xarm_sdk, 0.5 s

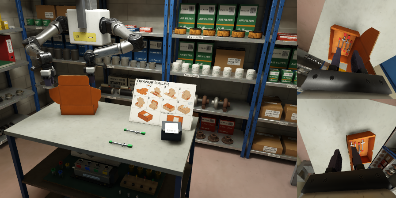R 565 3 248, -6 -2 -100, -94 -32 7, 30. L 409 232 248, -6 -2 -100, 91 41 -6, 30. Base. Camera 1759 1065 759, -88 -27 -39, -30 95 2
right.set_servo_cartesian([565.4, 3.1, 248.3, 176.0, -0.1, -71.2])
right.set_gripper_position(269)
left.set_servo_cartesian([408.6, 231.7, 247.8, -176.4, -0.2, 114.0])
left.set_gripper_position(268)
base.move(0.0, 0.0, 0.0)

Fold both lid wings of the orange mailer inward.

right.set_servo_cartesian([565.8, 2.7, 248.8, 176.2, -0.1, -71.3])
left.set_servo_cartesian([461.8, 306.8, 248.1, -176.2, 0.0, 108.8])
base.move(0.1, 0.0, 0.0)
